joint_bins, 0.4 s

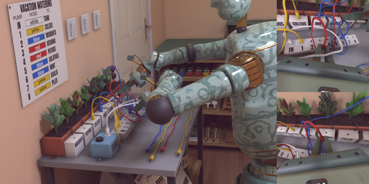R joints 90 32 -79 107 58 -79 -97, 652 -66 119, 74 25 -62, 32 -95 0, 12. L joints 88 37 -87 129 52 -92 -77, 542 58 90, 73 -28 -62, -35 -93 1, 12. Torso joints 194. Base. Camera 106 1557 632, 26 -92 -29, -96 -26 -6

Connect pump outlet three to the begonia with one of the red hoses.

127 120 128 101 124 147 109 0 128 123 128 103 121 151 110 1 128 128 128 128
